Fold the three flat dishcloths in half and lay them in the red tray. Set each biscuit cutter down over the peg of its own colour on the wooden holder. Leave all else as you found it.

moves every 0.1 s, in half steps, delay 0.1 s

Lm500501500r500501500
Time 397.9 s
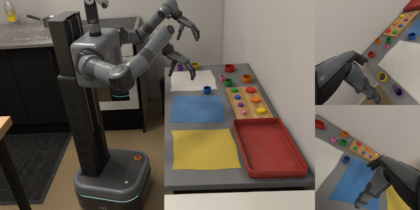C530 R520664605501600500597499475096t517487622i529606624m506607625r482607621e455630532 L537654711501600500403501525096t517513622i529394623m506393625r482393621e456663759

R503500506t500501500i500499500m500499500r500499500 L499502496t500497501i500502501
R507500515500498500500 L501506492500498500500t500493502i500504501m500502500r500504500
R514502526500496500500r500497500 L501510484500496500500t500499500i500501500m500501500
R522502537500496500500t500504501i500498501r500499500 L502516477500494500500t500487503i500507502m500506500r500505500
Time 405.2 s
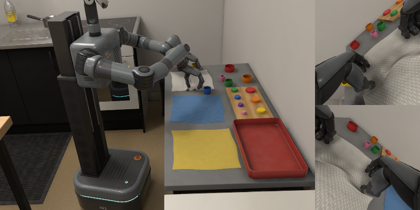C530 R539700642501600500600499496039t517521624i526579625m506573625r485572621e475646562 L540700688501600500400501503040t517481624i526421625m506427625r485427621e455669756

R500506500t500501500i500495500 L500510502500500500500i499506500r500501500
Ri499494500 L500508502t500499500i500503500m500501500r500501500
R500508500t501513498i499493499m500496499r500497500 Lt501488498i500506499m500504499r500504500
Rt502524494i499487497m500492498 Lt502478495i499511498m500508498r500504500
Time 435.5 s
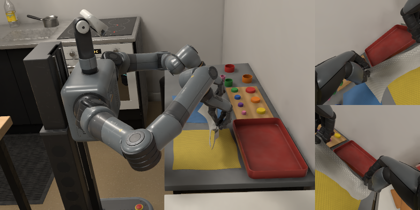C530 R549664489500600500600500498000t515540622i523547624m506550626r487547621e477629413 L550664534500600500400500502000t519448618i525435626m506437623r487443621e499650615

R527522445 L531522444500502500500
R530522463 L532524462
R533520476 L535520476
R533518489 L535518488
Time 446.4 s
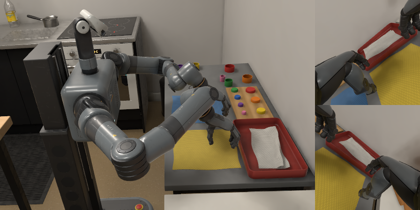C530 R545679483501600499600498497059t516509624i527584625m506585625r484585621e470632409 L547679529502600500400502504059t517491623i527415625m506415625r484415621e497658616

R454536504 L452536502
R464538500 L462540502e487512510
R472538501 L474540500
R482532501 L482534501
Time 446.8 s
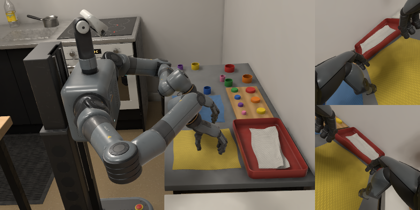C530 R536686484501600499600499497059t516509624i527584625m506585625r484585621e467633407 L537687530502600500400502504059t517491623i527415625m506415625r484415621e493661619

R490524500502500500500 L488524500
R494512499
R498504498500500500500 L498504498
hold
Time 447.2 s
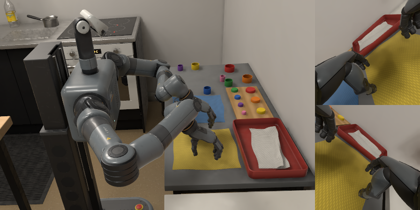C530 R534691484501600500600499497059t516509624i527584625m506585625r484585621e466633406 L535691530502600500400502504059t517491623i527415625m506415625r484415621e492663619

R500500502
hold
R500506500 L500508500
R499516496 L502516498
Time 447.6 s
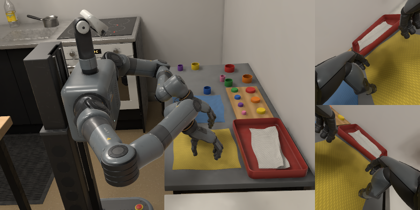C530 R534691484501600500600499497059t516509624i527584625m506585625r484585621e466634406 L535692530501600500400501504059t517491623i527415625m506415625r484415621e492663619

R501524496 L501524496
R501526496 L501526494
R501524496 L501524496500498500500
R499520496 L501520496
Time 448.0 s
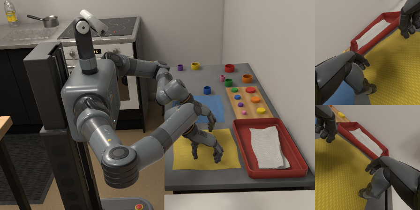C530 R534696483501600500600499497059t516509624i527584625m506585625r484585621e466636406 L535696529501600500400501504059t517491623i527415625m506415625r484415621e492665618

R500512498
hold
hold
hold
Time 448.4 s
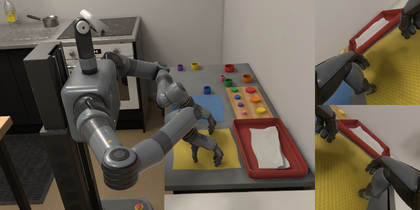C530 R534698483501600500600499497059t516509624i527584625m506585625r484585621e465636406 L536698528501600500400501503059t517491623i527415625m506415625r484415621e492666618

L500502500
R500502500 L500504500
R500504500 L500506500
R500506500 L500506500
R500506500 L500504500
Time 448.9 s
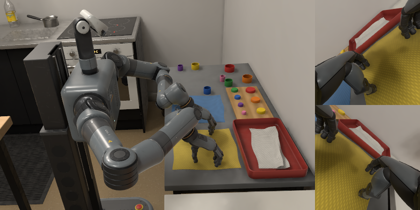C530 R534699483501600500600499497059t516509624i527584625m506585625r484585621e466636406 L536699528501600500400501503059t517491623i527415625m506415625r484415621e491666618

R500506500 L500504500
R500504500 L500506500
R500506500 L498506500
L500504500
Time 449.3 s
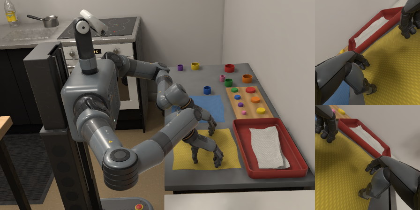C530 R534700483502600500600498497060t516509624i527584625m506585625r484585621e466637406 L536700528502600500400502503060t517491623i527415625m506415625r484415621e491667618

Rt501499500 L500506500
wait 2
Rt500504500i500495500m500495500r500495500 Lt500494500i500505500m500505500r500505500
L500504500
Li500505500
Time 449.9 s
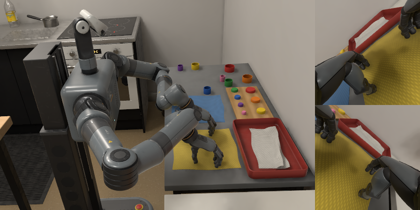C530 R534700483501600500600498497057t516509624i527581625m506584625r484582621e466637406 L536700528502600500400502503056t517490623i527419625m506415625r484418621e491667618

Ri500495500m500495500r500495500 Lt500495500i500505500m500505500r500505500
R498504498i500495500m500495500r500495500 Lt500495500i500505500m500505500r500505500
Rt501499500i500495500m500495500r500495500 Li500505500m500505500r500505500
R500504500i499495500m500495500r500495500 Lt500495500i500505500m500505500r500505500
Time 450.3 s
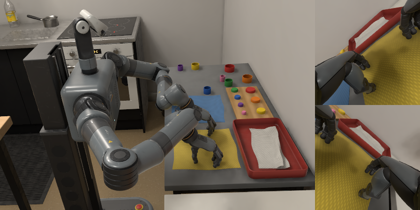C530 R534700483502600500600498497053t516510624i526577625m506581625r485577621e466637406 L536700528502600500400502503051t517488624i526423625m506417625r485423621e491667618

Ri499494500m500495500r500495500 Li500505500m500505500r500505500
Ri499494500m500495500r500495500 Lt500495500i500505500m500505500r500505500
Ri499493500m500495500r500494500 Lt500495500i500505500m500505500r500505500
Ri499492499m500495500r500494500 Lt500495500i500505500m500505500r500505500
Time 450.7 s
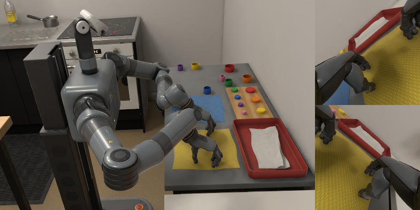C530 R535700483502600500600498497051t517508624i526574626m506576625r485570621e466637406 L536700528502600500400502503044t517485624i526429625m506420625r485430621e491667618

R496506499i500497499m500495500r500494500 Lt500495500i500505500m500506500r500505500
Rm500495500r501494500 Lt500495500i499505500r500505500
Rm500494500r501494500 Lt500494500i499506500m500501500r500505500
Rt500503500i500499500m500499500r500501500 L500504500t500494500i499506500r500505500
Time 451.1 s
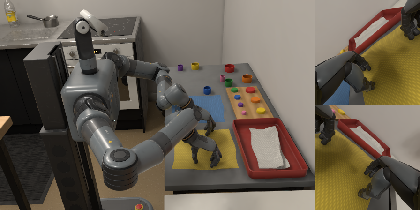C530 R534700483502600500600498497048t517509624i526571625m506574625r486564621e466637406 L536700528502600500400502503038t517483624i525434625m506421625r486435621e491667618

R498506500t501518498i499491498m500495498 Lt500493500i499506500r500505500
Rt502533494i499483496m500490497 Lt500493500i499506500r500505500
Rt503543488i498477493m500485496r500500499 Lt500493499i499507499r500505500
Rt504538487i498481493m500486496r500496500 Lt500493499r500505500
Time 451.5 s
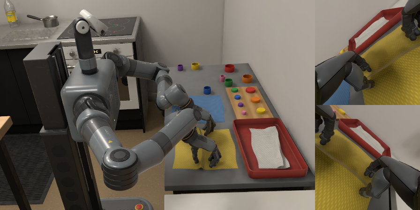C530 R534700483501600500600499497020t518527622i525559622m506567623r486565621e466637406 L536700528502600500400502503030t517476624i525438626m506421625r486441621e491667618

R502500500t502522491i499485495m500488497r501492500 Lt500494500i500503499r500506500
Ri499485495m500491498r501491500 Lr500506500
R500502500t503518492i499484494m500493499r501492500 L496504501t500496500r501506500
Rt503520491i498482493m500492499r501494500 Lt500495500r501506500
